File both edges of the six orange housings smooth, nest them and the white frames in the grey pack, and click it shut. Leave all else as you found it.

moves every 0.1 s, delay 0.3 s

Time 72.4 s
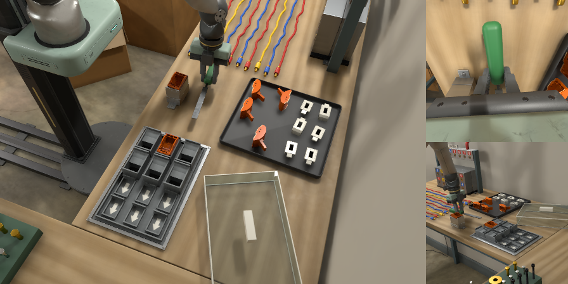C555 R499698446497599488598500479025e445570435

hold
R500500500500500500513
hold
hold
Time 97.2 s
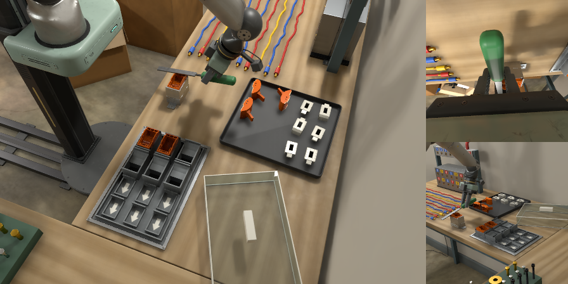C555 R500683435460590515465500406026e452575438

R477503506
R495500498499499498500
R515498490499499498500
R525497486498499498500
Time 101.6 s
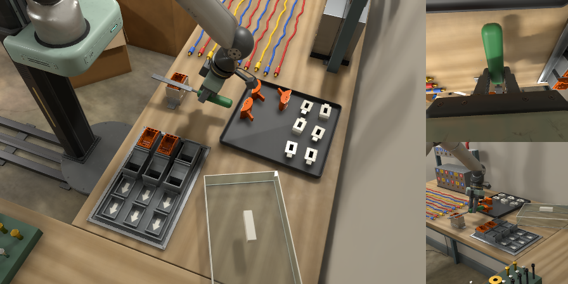C555 R494689424466593513465500406026e449576432

R526504491499500499500e511516494
R524503493499500497500
R505501500
R486499509499500497500
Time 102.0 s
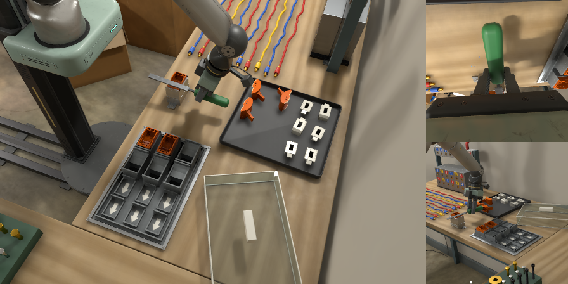C555 R495690424467594512466500406025e447573433

R477498512498500497500
R479498511499500497500
R497500503
R517502496499501498500
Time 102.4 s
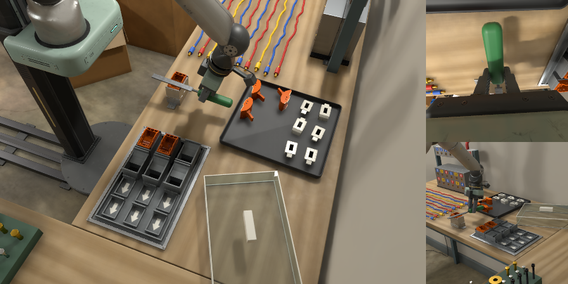C555 R494690425471595510466500406025e447574433

R527502493
R525501494499500497500
R506500500
R486498509499501497500
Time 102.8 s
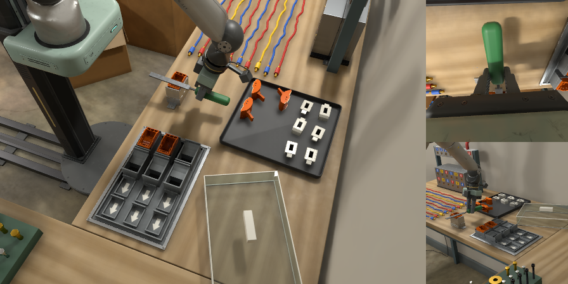C555 R495689425473596509466499406025e445571434

R476496513499501497500
R479497513
R497500506499501498500
R515503499499501498500
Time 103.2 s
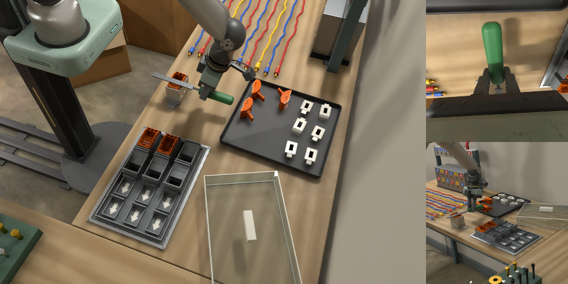C555 R495689426475597508466500406025e446571435

R515503496
R506502497
hold
hold
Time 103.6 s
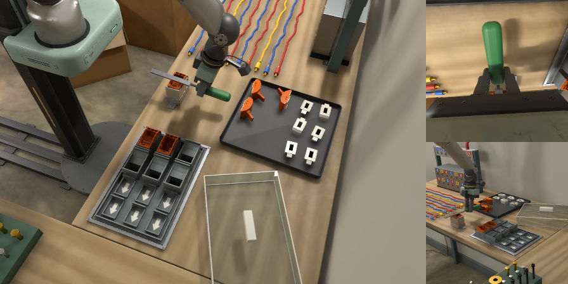C555 R495689428478597508465500406025e444568436

hold
R501491500
R502482501500497499500
R503482505501487498500
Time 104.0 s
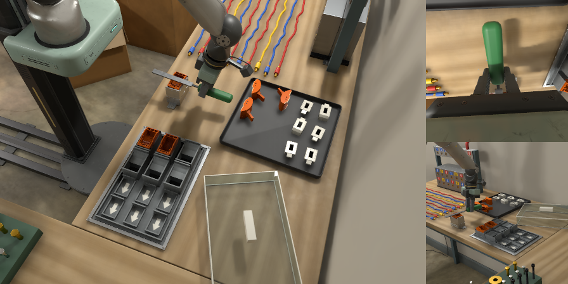C555 R496689428478597508465500406025e445569436

R506489510501475498500
R508497515501466498500e500499501
R508504518502460497500
R506509518502457497500
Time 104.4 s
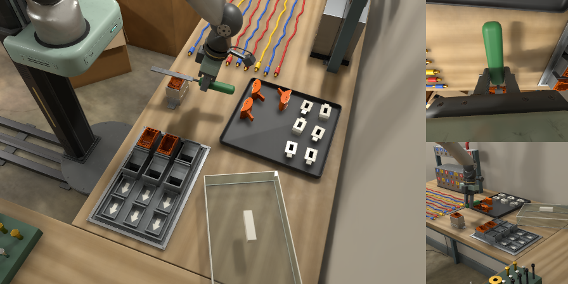C555 R497683429479598506479501402025e442566437

R505511518502457497500
R503513517501456497500
R500515515501457497500
R498517515501458497500
